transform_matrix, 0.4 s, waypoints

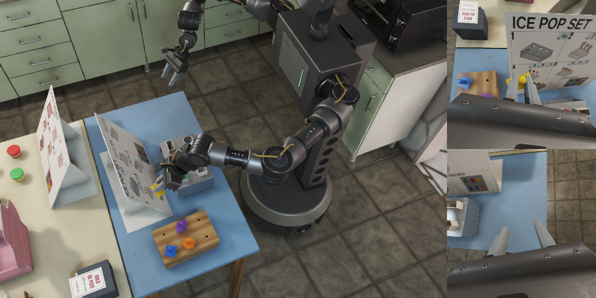R 579 -292 185, 56 17 -81, 28 -96 0, 52. L 769 255 227, 60 -12 -79, -21 -98 -1, 13. Camera 819 1014 1501, -21 -53 -82, -94 35 2
right matrix: 0.780 0.279 0.561 0.579 0.224 -0.960 0.166 -0.292 0.585 -0.003 -0.811 0.185; gripper: 0.052
left matrix: 0.770 -0.207 0.604 0.769 -0.166 -0.978 -0.124 0.255 0.617 -0.005 -0.787 0.227; gripper: 0.013

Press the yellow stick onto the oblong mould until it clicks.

right matrix: 0.779 0.279 0.561 0.579 0.225 -0.960 0.166 -0.292 0.585 -0.003 -0.811 0.186
left matrix: 0.742 -0.349 0.572 0.728 -0.275 -0.937 -0.215 0.108 0.612 0.003 -0.791 0.227; gripper: 0.006
